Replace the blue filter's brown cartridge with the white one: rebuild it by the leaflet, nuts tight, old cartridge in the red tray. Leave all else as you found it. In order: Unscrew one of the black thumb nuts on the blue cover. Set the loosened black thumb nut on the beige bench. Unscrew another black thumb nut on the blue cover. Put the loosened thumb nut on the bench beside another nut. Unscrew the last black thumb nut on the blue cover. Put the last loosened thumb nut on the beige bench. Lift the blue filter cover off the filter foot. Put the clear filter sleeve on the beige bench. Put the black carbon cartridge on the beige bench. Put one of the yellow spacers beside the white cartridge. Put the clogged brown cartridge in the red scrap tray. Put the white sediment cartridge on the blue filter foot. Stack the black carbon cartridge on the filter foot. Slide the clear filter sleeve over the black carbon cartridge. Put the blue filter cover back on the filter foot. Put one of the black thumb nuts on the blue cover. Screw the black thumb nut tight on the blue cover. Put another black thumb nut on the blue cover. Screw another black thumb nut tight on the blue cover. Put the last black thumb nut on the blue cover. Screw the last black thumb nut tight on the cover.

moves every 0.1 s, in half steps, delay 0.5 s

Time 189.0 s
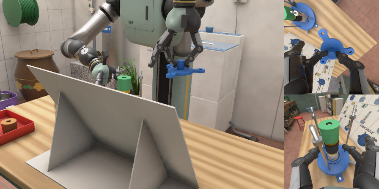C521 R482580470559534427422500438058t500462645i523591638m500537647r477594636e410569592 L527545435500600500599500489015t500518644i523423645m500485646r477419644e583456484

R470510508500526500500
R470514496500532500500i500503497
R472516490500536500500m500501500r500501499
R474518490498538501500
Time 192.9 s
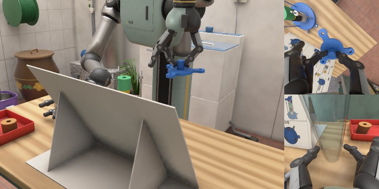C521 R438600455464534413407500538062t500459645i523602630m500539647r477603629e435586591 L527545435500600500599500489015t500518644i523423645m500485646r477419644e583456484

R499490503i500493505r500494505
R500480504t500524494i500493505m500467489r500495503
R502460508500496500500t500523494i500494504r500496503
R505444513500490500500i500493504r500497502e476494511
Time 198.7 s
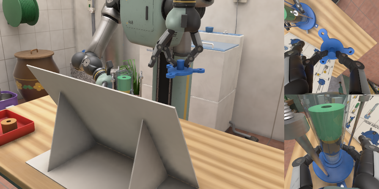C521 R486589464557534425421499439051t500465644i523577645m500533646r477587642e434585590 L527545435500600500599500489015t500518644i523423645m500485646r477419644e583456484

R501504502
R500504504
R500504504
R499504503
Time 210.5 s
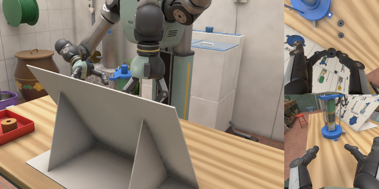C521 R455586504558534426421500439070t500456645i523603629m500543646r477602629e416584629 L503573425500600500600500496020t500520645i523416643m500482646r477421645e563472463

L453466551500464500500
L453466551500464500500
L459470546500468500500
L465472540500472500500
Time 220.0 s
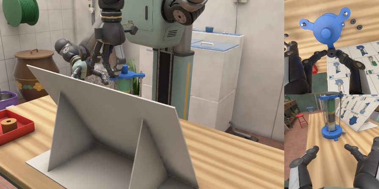C521 R455586504558534426421500439070t500456645i523603629m500543646r477602629e416584629 L478557452500600500553500415022t500521645i523408638m500481647r477408637e549462467

L501498502499388498500
L499498503500390500500i500497497m500499500r500496497
L501498502500390500500i500496496m500499500r500494495
L502498503500390500500t500500501i500493494m500501501r500493494
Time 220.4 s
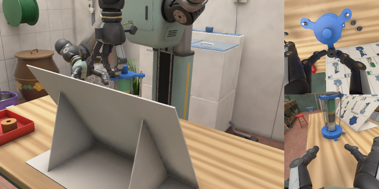C521 R455586504558534426421500439070t500456645i523603629m500543646r477602629e416584629 L478557452500600501571501429025t500522644i523404635m500479646r477405636e549464466

L502500503499390498500t500497501m500504501e496500500
L499498503497396499500m500504500
L499496503498436501500t500495500m500505500
L502498503500484500500t500498500m500504499
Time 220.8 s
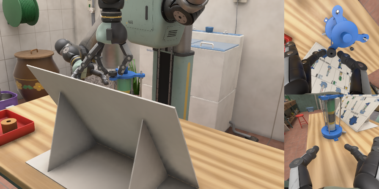C521 R455586504558534426421500439070t500456645i523603629m500543646r477602629e416584629 L478557452500600500600500505029t500524644i523404635m500477646r477405635e549466465

L502498503500542500500t500491497i500501501m500515495r500503503
L501498502500588500500t500484494i500505504m500527488r500506505
L502498503500608500500t500482492i500508507m500530485
L502498503500612500500t500484493m500527487r500506505e494492506
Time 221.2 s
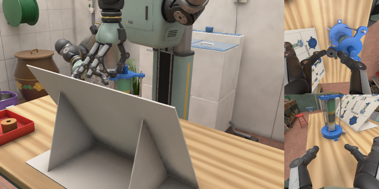C521 R455586504558534426421500439070t500456645i523603629m500543646r477602629e416584629 L478557452500600500566500575026t500523645i523399630m500479647r477398630e549467464

L502498503501612502500t500483493i500506505m500527488r500506505
L502498503503610501500t500484494i500506505r500507505
L502498503500612500500r500507505
L501498502500610500500t500488496m500521492r500503502e491486509
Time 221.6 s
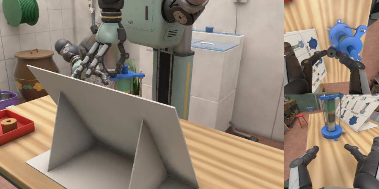C521 R455586504558534426421500439070t500456645i523603629m500543646r477602629e416584629 L478557452500600500581500558021t500520644i523399631m500481646r477400631e549466465

L502498503500612500500t500496499i500498499m500507498r500498498e494502497
L502498503500604500500t500500499i500497498m500499500r500496497
L501498502500564500500t500500499i500497498r500496497e495502498
L501498502500522500500t500501500m500499500r500498499
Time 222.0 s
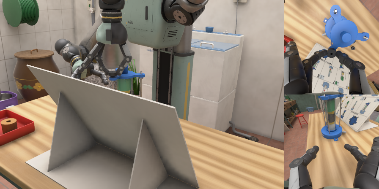C521 R455586504558534426421500439070t500456645i523603629m500543646r477602629e416584629 L478557452500600501598501479020t500519644i523407637m500482646r477407637e549463467

L499498503
Lt500503500m500498500r500499500
Lt500504500m500497500
hold
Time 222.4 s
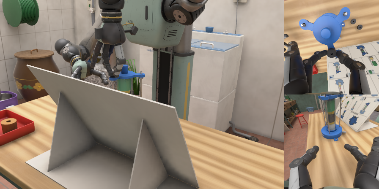C521 R455586504558534426421500439070t500456645i523603629m500543646r477602629e416583629 L478557452500600500552500415022t500521645i523408638m500481647r477409638e549462468

Lt500502500i500497498m500498500r500497498
L501498502500476500500i500495496m500498500
L501498502500432500500r500496496
L501498502499400498500i500496496r500495495
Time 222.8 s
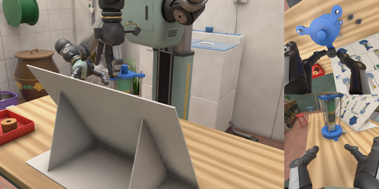C521 R455586504558534426421500439070t500456645i523603629m500543646r477602629e416584629 L478557452500600501544501410026t500523644i523406637m500479647r477406636e549462467

L502498503499390498500i500496496r500494494
L502498503498390501500r500494495
L502500503498388501500
L501498502500388500500e498520488
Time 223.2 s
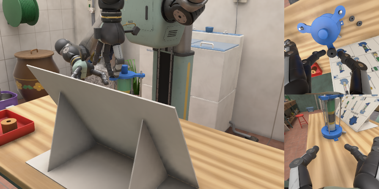C521 R455586504558534426421500439070t500456645i523603629m500543646r477602629e416584629 L478557452500600501555501417031t500525644i523404635m500476647r477404635e549463467

L501498502499390498500e494506497
L501498502499388498500t500498501i500494494m500504500
L499496503500390500500t500496501m500505500
L502498503500414500500t500496500m500505500
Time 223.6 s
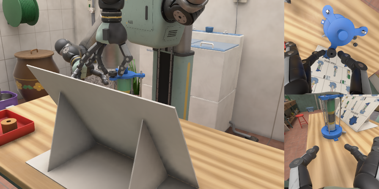C521 R455586504558534426421500439070t500456645i523603629m500543646r477602629e416584629 L478557452500600500599501483032t500525644i523404635m500476647r477399630e549465465

L501498502500458500500t500495500m500505500
L501500502500514500500t500497499i500495496m500505498
L502500503500568500500t500490496i500498498m500517493r500504504
L502498503500600500500t500483493i500501501m500527488r500506505
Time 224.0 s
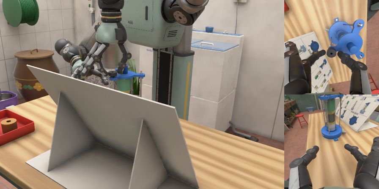C521 R455586504558534426421500439070t500456645i523603629m500543646r477602629e416584629 L478557452500600500579500562030t500525645i523403634m500477647r477398629e549467464

L502498503501612502500t500481492i500505504m500530486r500506505
L502496503501612502500t500480492i500506504m500531485r500506505
L502496503500612500500i500506504r500506505
L501496502500610500500i500506504r500507505
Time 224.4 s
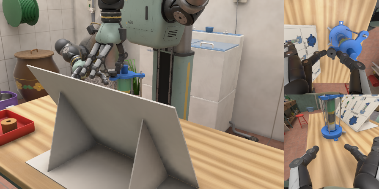C521 R455586504558534426421500439070t500456645i523603629m500543646r477602629e416584629 L478557452500600501568500573024t500522645i523401633m500480647r477398629e549468464

L501496502500610500500i500507504r500506504e494490506
L502498503501610502500t500490496i500502501m500516494r500501500e496498500
L502498503501610502500t500499500i500497498m500501500r500495497e497502499
L502496503500586500500t500501500m500499500r500495497e497510495
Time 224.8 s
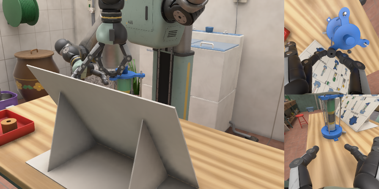C521 R455586504558534426421500439070t500456645i523603629m500543646r477602629e416584629 L478557452500600501600500500020t500520644i523407637m500481646r477404635e549464466

L500496504500544500500
L499498503500486500500t500500499m500500499r500499499
L499498503497432499500t500500499m500499500
L501498502497400499500t500502500m500497500
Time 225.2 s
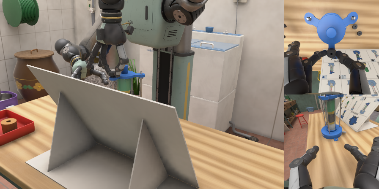C521 R455586504558534426421500439070t500456645i523603629m500543646r477602629e416584629 L478557452500600501568501426021t500520644i523413640m500481646r477410639e549462468

L501498502500390500500t500503500
L501498502500388500500m500498500
L499500503500390500500i500496497r500496497
L501498502500388500500i500493495r500492494
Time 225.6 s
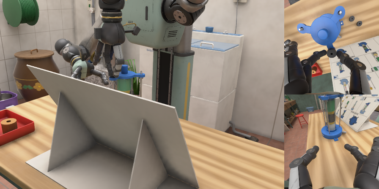C521 R455586504558534426421500439070t500456645i523603629m500543646r477602629e416584629 L478557452500600501556501417025t500522644i523409638m500479646r477406636e549463467

L501498502500390500500t500501500i500491493m500499500r500493495
L502498503499390498500t500498500i500492493m500503500r500490492
L502498503499388498500t500496500m500504500
L501498502498414501500
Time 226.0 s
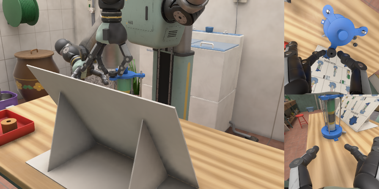C521 R455586504558534426421500439070t500456645i523603629m500543646r477602629e416584629 L478557452500600500599500483030t500524644i523408638m500477646r477409639e549466465

L501498502498458501500m500504500
L500498504500514500500t500496501m500504500
L500498504500568500500t500494499i500497497m500511497r500501501
L502498503500600500500t500487495i500500499m500522491r500504503
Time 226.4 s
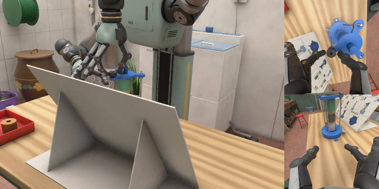C521 R455586504558534426421500439070t500456645i523603629m500543646r477602629e416584629 L478557452500600500579500562029t500524644i523401632m500477646r477401632e550468464

L501498502500610500500t500482492i500503503m500530485r500507506
L501498502500610500500t500484493i500505504m500527487
L502498503500612500500t500483494i500505503m500527488r500506505
L502498503500612500500t500483493i500505503r500506505
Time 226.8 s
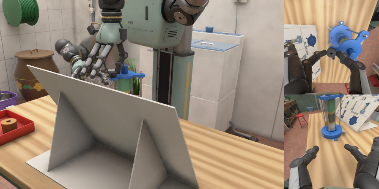C521 R455586504558534426421500439070t500456645i523603629m500543646r477602629e416584629 L478557452500600500568500573023t500521645i523401633m500480647r477398629e550469463

L501496502500610500500i500504503r500506505e492488507
L501496502500610500500t500492497i500500501m500514495r500501501
L500498504500610500500t500501500i500498499m500501500r500496497e493500499
L500498504500586500500m500499500
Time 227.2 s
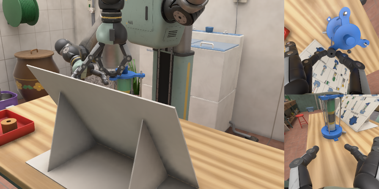C521 R455586504558534426421500439070t500456645i523603629m500543646r477602629e416584629 L478557452500600500600500500019t500519644i523406636m500482646r477403634e549465465

L501498502502542499500r500496497
L501498502500486500500t500500499m500499500e496508493
L499498503500432500500t500501500i500499499m500499500
L501498502500400500500t500503500m500497500
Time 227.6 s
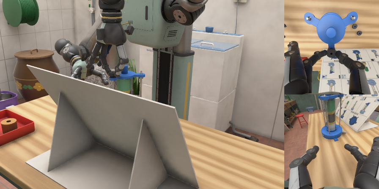C521 R455586504558534426421500439070t500456645i523603629m500543646r477602629e416584629 L478557452500600500568500426020t500520644i523409639m500481646r477409639e549462468

L501498502500392500500t500503500
L502498503499390498500
L500498504499388498500i500496497r500498498
L502498503498388501500t500501500i500489492m500499500r500496496
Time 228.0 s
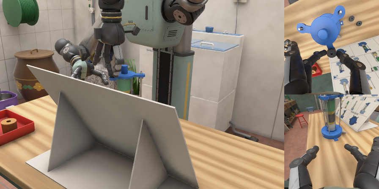C521 R455586504558534426421500439070t500456645i523603629m500543646r477602629e416584629 L478557452500600500556500417024t500522644i523408638m500480647r477404635e549463467

L501498502498388501500
L501498502500390500500t500497500i500488490m500504500r500493494e494500501
L499498503500388500500t500496500m500505500
L499498503500414500500i500495495m500505500
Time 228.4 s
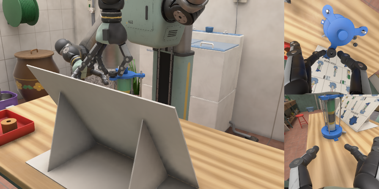C521 R455586504558534426421500439070t500456645i523603629m500543646r477602629e416584629 L478557452500600500599500483030t500525644i523411640m500477647r477404635e549466465

L502500503500458500500t500496501m500504500
L504498503500514500500t500500501m500502499
L504498503500568500500t500493498i500498498m500514495r500499499
L501498502500600500500t500485494i500501500m500526489r500502502
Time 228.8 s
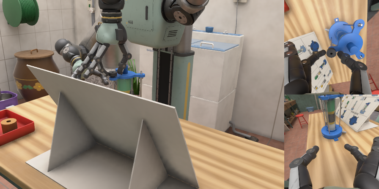C521 R455586504558534426421500439070t500456645i523603629m500543646r477602629e416584629 L478557452500600500579500561028t500524644i523402633m500478647r477403634e550467464

L501498502500610500500t500481491i500504503m500531485r500505504
L500498504500610500500t500483492i500505504m500529486r500507505e494492506
L502498503500612500500t500482493i500504503m500529487r500507505
L502496503500610500500t500483493m500528487r500507505
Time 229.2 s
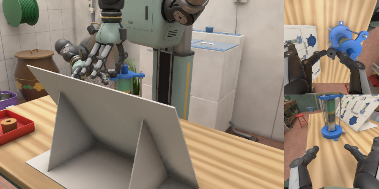C521 R455586504558534426421500439070t500456645i523603629m500543646r477602629e416584629 L478557452500600500569500573025t500522645i523402633m500479647r477400632e550468464

L502496503500612500500i500502501m500529487r500507504
L502496503500612500500t500491497i500501500m500515495r500502501e495496503
L502496503500612500500t500501500i500499499m500501500r500496497e497506495
L502498503500584500500i500499500m500499500
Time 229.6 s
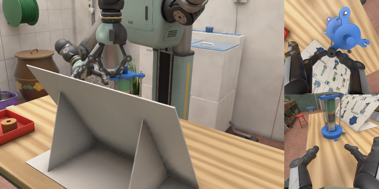C521 R455586504558534426421500439070t500456645i523603629m500543646r477602629e416584629 L478557452500600500600500500019t500520644i523409638m500482646r477406636e549465466

L502498503500542500500i500498499
Lt500500499m500500499
Lt500501500m500499500
Lt500503500m500497500
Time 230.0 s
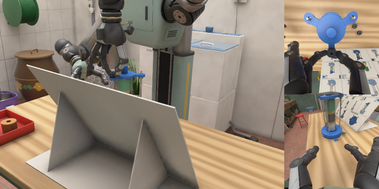C521 R455586504558534426421500439070t500456645i523603629m500543646r477602629e416584629 L478557452500600500567500426020t500520644i523411640m500482646r477412640e549462468

Lt500503500m500497500
L499498503500476500500
L501498502500432500500i500494496m500498500r500495497
L501498502500400500500i500492493r500493495
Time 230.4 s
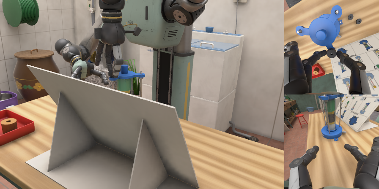C521 R455586504558534426421500439070t500456645i523603629m500543646r477602629e416584629 L478557452500600500543500410024t500522644i523409639m500480646r477407637e549462468

L501498502499390498500t500501500i500492493r500493494e499520487
L501498502499390498500i500493494r500495496
L502498503500388500500i500495496
L502498503498388501500r500496496
L502498503500390500500r500497497e495500498
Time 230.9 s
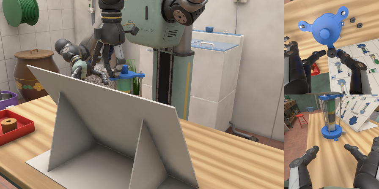C521 R455586504558534426421500439070t500456645i523603629m500543646r477602629e416584629 L478557452500600500563500422030t500525644i523408638m500477646r477406636e549463467

L501498502500390500500t500498500i500499499m500503500
L499498503499390498500t500496500m500505500
L501500502499414498500
L501498502498458501500t500496501m500500501
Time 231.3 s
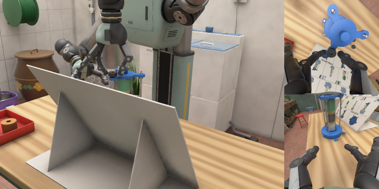C521 R455586504558534426421500439070t500456645i523603629m500543646r477602629e416584629 L478557452500600500600500494031t500525644i523399630m500476646r477400632e550467465

L502498503501514502500t500496501m500499500
L502498503500568500500t500494498i500502502m500512496r500499499
L501498502500600500500t500488495i500506505m500525490r500501501
L499498503500612500500t500482492m500533484r500505504
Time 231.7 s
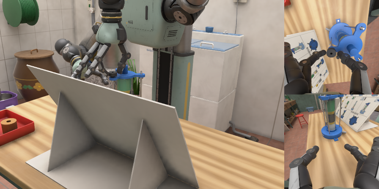C521 R455586504558534426421500439070t500456645i523603629m500543646r477602629e416584629 L478557452500600500572500569028t500524644i523398629m500478647r477400632e549468464

L500498504500612500500t500483492i500506505r500506505e493488508
L502496503501612502500t500481492i500506505m500530486r500507505
L502496503501610502500i500506505r500506504
L502496503500612500500i500507505r500505503
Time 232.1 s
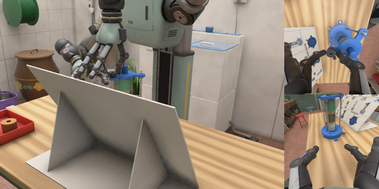C521 R455586504558534426421500439070t500456645i523603629m500543646r477602629e416584629 L478557452500600500575500567024t500521645i523397629m500478647r477400632e550467464

L502496503500612500500t500490497i500502501m500516494r500500501e492498502
L502496503500610500500t500501500i500496497m500501500r500496498e495506496
L502496503500584500500m500499500
L502498503500542500500i500496497
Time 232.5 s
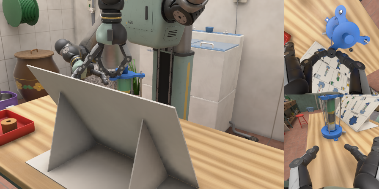C521 R455586504558534426421500439070t500456645i523603629m500543646r477602629e416584629 L478557452500600500599500490020t500520644i523404635m500482646r477406637e549464466

L499498503500486500500t500500499m500500499
L499498503500432500500t500501500m500499500
L501498502500400500500t500503500m500497500
L501498502499390498500m500497500
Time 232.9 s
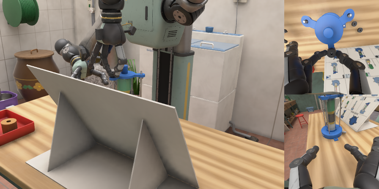C521 R455586504558534426421500439070t500456645i523603629m500543646r477602629e416584629 L478557452500600500559501419021t500520644i523408638m500481646r477408638e549463467

L501498502497388499500m500497499
L501498502497388499500i500498499m500498500r500498498
L502498503500390500500t500501500i500496497r500495496
L501498502500390500500i500495496r500493494
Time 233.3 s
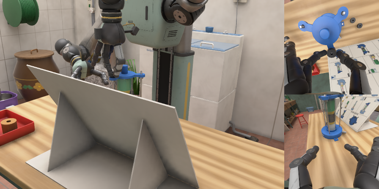C521 R455586504558534426421500439070t500456645i523603629m500543646r477602629e416584629 L478557452500600501563501422025t500523644i523405635m500480646r477407637e549463467

L499498503500388500500t500497500i500495496m500502500r500492494
L502500503500390500500t500496500m500504500
L502498503500414500500
L501498502500458500500t500496500m500504500
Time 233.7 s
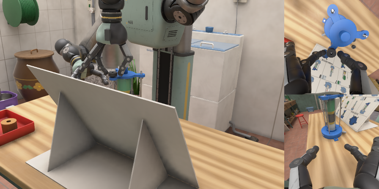C521 R455586504558534426421500439070t500456645i523603629m500543646r477602629e416584629 L478557452500600500600500494030t500525645i523404635m500477646r477406637e549466465

L501498502500514500500m500505499e491484509
L499498503498568501500t500490496i500502501m500516494r500501501
L500498504498600501500t500483493i500505504m500527488r500504503
L502498503500612500500t500480491i500507506m500529486r500507506e494492506
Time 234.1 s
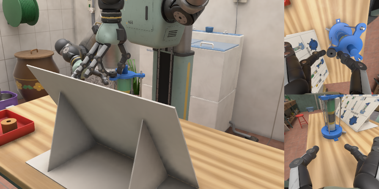C521 R455586504558534426421500439070t500456645i523603629m500543646r477602629e416584629 L478557452500600500572500569028t500523645i523398630m500477646r477398630e550468464

L501498502500610500500t500480492i500506504m500530486r500507506
L501498502500610500500i500504503r500506505
L500496504500612500500i500503502r500506504
L500496504500612500500i500505503r500504503e492490507
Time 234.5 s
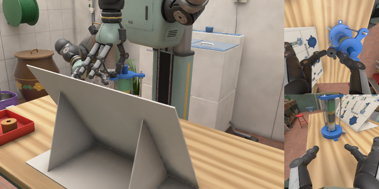C521 R455586504558534426421500439070t500456645i523603629m500543646r477602629e416584629 L478557452500600500575500566024t500521645i523399631m500480646r477399631e549466465

L500496504500610500500t500490497i500502501m500516495r500501500e494498501
L502498503500610500500t500499500i500498499m500499500r500497498e497508495
L502498503500586500500t500500499e496510493
L500498504500542500500t500500499
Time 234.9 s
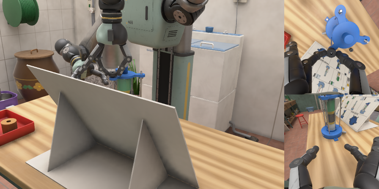C521 R455586504558534426421500439070t500456645i523603629m500543646r477602629e416584629 L478557452500600500599500490021t500520644i523408638m500481646r477407637e549463467

L499498503500486500500t500500499m500500499
L499498503500432500500t500500499m500499500
L501498502500400500500t500501500m500498500
L501498502500390500500t500501500
